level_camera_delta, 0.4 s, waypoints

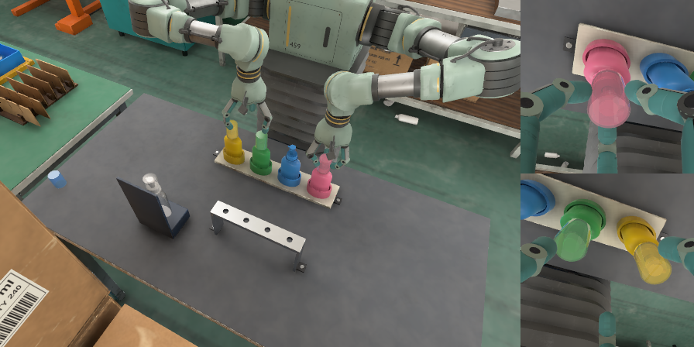R -22 656 710, 0 100 0, -79 0 61, 96, tips 0 -56 147, 49 28 146, -48 28 146. L 193 700 601, 0 100 0, -95 0 -30, 33, tips 0 26 146, 21 -12 146, -21 -12 146. Base. Camera 861, 1 79 62, 100 -1 0

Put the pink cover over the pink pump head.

R500500500500500500501t500499500i500500500m500500500 L500489501500500500506t500503500i503498500m497498500 B500500500
